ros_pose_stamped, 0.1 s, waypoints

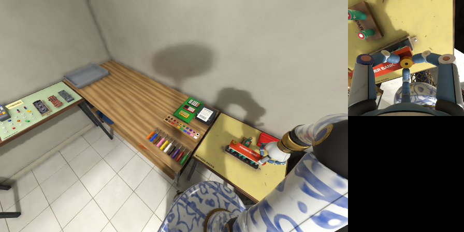R 450 -56 891, 0 0 -100, -82 -58 0, 31, tips 0 -24 132, 20 11 132, -20 12 133. Base. Camera 2 196 1504, 51 38 -77, 59 -81 0
pose: {position: {x: 0.4495, y: -0.0558, z: 0.8907}, orientation: {x: -0.888, y: 0.459, z: -0.002, w: 0.001}}
gripper: {position: 0.0306}
thumb: {thumb_x: 0.0000, thumb_y: -0.0235, thumb_z: 0.1323}
index: {index_x: 0.0201, index_y: 0.0115, index_z: 0.1325}
middle: {middle_x: -0.0201, middle_y: 0.0116, middle_z: 0.1325}
base: {forward: 0.0000, left: 0.0000, turn_left: 0.000}

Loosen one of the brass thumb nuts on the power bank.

pose: {position: {x: 0.4491, y: -0.0562, z: 0.8909}, orientation: {x: -0.895, y: 0.445, z: -0.002, w: 0.001}}
gripper: {position: 0.0218}
thumb: {thumb_x: 0.0000, thumb_y: -0.0186, thumb_z: 0.1323}
index: {index_x: 0.0160, index_y: 0.0094, index_z: 0.1325}
middle: {middle_x: -0.0161, middle_y: 0.0097, middle_z: 0.1325}
base: {forward: 0.0002, left: 0.0007, turn_left: 0.001}
